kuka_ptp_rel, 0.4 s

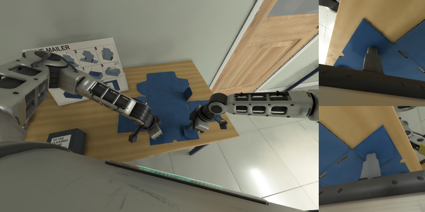R joints 79 36 -118 106 81 -48 -14, 349 -95 23, -9 24 -97, -99 7 11, 0. L joints 73 35 -118 122 47 -55 57, 289 65 22, 9 -24 -97, 71 69 -11, 0. Torso joints 454. Base. Head 12 56. Camera 109 15 535, 55 12 -83, 21 -98 0

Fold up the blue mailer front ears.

R: PTP_REL {A1 7.55, A2 4.04, A3 -0.40, A4 3.17, A5 3.05, A6 -6.03, A7 -1.93}
L: PTP_REL {A1 8.95, A2 7.05, A3 -0.64, A4 8.44, A5 9.40, A6 -5.23, A7 -4.15}
SET_torso({t1 1.2})
